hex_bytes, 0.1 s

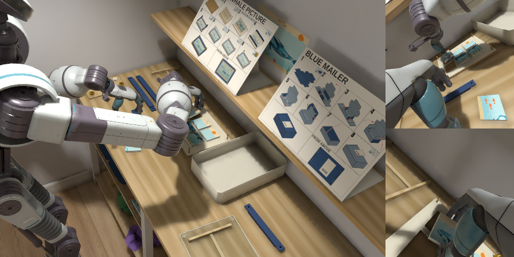R 60 1275 1502, 8 100 -3, 76 -4 64, 65, tips 22 14 153, 34 100 155, 9 100 155. L -229 1205 1370, 0 100 0, -86 0 -51, 82, tips 21 -7 153, 33 -109 154, 9 -109 154. Base. Camera 1342, 4 68 73, 100 -5 0

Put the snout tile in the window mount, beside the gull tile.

82A84C82581B7DC89194A8008008008008008008008008008008008008008008004EB800800800800800800800800800800800800
